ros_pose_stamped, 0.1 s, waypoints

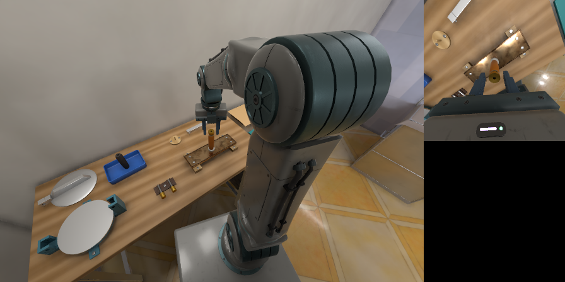R 433 -2 145, -1 0 -100, -25 -97 0, 40. Camera -1 127 580, 65 -20 -74, -29 -96 0
pose: {position: {x: 0.4330, y: -0.0024, z: 0.1446}, orientation: {x: -0.992, y: 0.126, z: 0.006, w: 0.001}}
gripper: {position: 0.0401}

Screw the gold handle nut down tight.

pose: {position: {x: 0.4330, y: -0.0024, z: 0.1453}, orientation: {x: -0.992, y: 0.130, z: 0.006, w: 0.000}}
gripper: {position: 0.0028}
